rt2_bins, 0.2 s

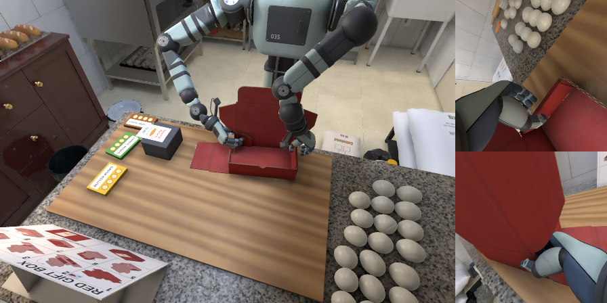R 397 -86 807, -34 88 -32, 94 30 -16, 2, tips 13 32 103, 17 46 103, 4 48 104, -10 47 101. L 437 128 843, -16 -27 -95, 21 -95 23, 28, tips 14 -19 105, 18 -59 105, 3 -60 105, -11 -60 102. Base. Camera 1075 95 1514, -63 -22 -75, -31 95 -2

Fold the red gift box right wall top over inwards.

0 128 128 128 128 128 128 255 128 128 128 128 128 128 128 128 128 128 128 128 130 127 106 128 128 128 167 128 128 128 128 128 128 128 128 128 128 128 128 128 128 128
